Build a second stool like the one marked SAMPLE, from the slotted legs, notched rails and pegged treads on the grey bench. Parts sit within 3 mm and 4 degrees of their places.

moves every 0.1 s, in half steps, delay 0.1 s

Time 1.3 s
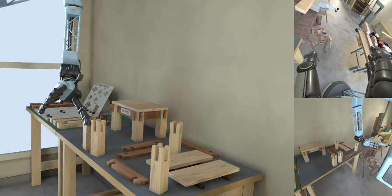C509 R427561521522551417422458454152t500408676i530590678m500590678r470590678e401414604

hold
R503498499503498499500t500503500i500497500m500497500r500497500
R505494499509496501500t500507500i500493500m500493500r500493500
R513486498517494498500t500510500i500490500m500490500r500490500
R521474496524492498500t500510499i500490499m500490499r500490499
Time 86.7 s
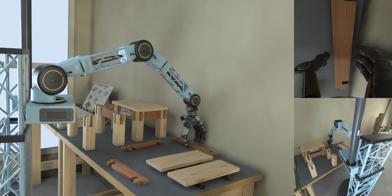C509 R581633687510599507581487557082t500448676i530552678m500553678r470553677e492496637

R509496505
R507496504m500500499r500509499
R503500502497496505500m500499500
R499504502498496503500i500499500m500498500r500508499
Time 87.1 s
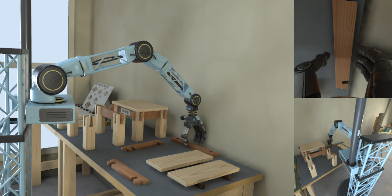C509 R581632687509599506581489558082t500448676i530550678m500553677r470554677e492497638

R499514502m500497501r500506500
R497522501496498507500m500497501r500504500
R494520499493496512500r500502500
R488510497491496516500r500501500
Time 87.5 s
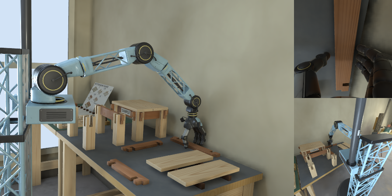C509 R580636686507600505581491559079t500448676i530550678m500551678r470556677e493499638

R483502493492496514500m500499500r500499501
R481500489494498510500r500495501
R482500487r500493501
hold
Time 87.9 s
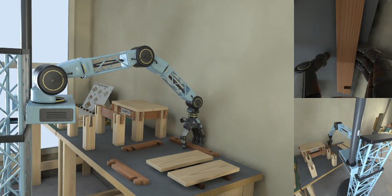C509 R576637684499600500580501560079t500448676i530550678m500550678r470553678e494503638

R501500503r500496500
R509500508
R509500508
hold
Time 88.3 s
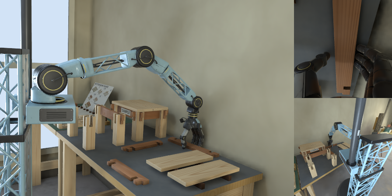C509 R577637685499600500580501560078t500448676i530550678m500550678r470550678e494503638

Rt500501499
hold
Ri500499500m500499500r500499500
R501500498501496498500t500504500i500495500m500495500r500495500
R504502498503494495500t500507500i500492500m500492500r500492500
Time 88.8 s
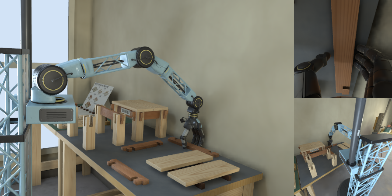C509 R577637685499600500580501561077t500449676i530549678m500549678r470549678e494504638

R504502498503494495500t500510500i500490500m500490500r500490500
Rt500511500i500489500m500489500r500489500
R502488501t500508500i500494500m500494500r500494500
R500470500501500498500t500504499i500499499m500499499r500499499
